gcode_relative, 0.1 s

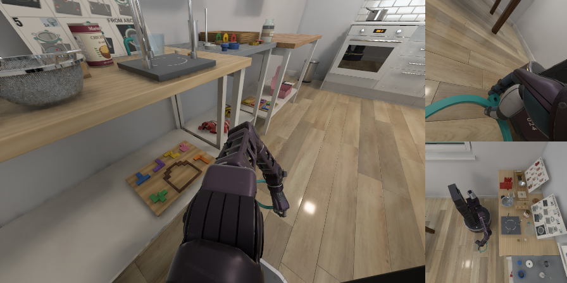R -165 -449 237, 0 0 -100, -55 84 0, 25, tips 12 14 104, 21 47 106, 4 56 105, -9 36 47, -18 35 43. Base. Head -77 40. Camera 68 -85 914, 17 -74 -65, -98 -22 0

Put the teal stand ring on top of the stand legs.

G91 G1 X0.0 Y-0.3 Z9.4 A0.0 B0.0 C0.0 S9.4
